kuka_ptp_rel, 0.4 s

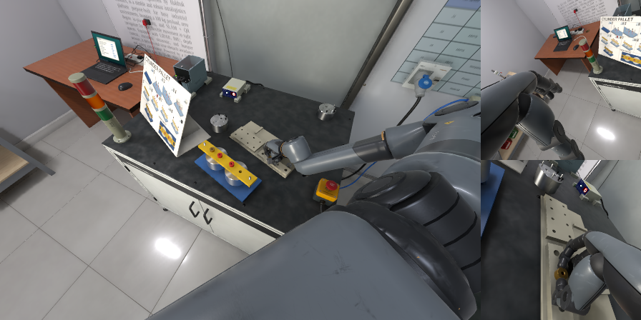R joints 19 86 -72 110 -1 -33 104, 471 -381 18, 2 0 -100, 98 -19 2, 5, tips 16 30 107, 25 60 108, 6 44 68, -13 40 60. L joints -1 92 48 120 97 -98 32, 428 392 552, 0 0 -100, -100 0 0, 96, tips 17 13 122, 29 -106 123, 6 -107 125, -18 -107 121. Torso joints 809. Base. Head -28 54. Camera 113 -34 674, 51 -28 -81, -48 -88 0

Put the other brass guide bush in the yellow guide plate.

R: PTP_REL {A1 0.24, A2 0.99, A3 0.09, A4 1.23, A5 0.69, A6 -0.32, A7 -0.28}
R: GRIP(0.0)
R: SET_middle({middle_x 0.0, middle_y 1.1, middle_z -3.8})
R: SET_ring({ring_x 0.0, ring_y 0.8, ring_z -1.4})
L: PTP_REL {A1 0.00, A2 -0.13, A3 0.12, A4 0.05, A5 -0.03, A6 -0.12, A7 -0.03}
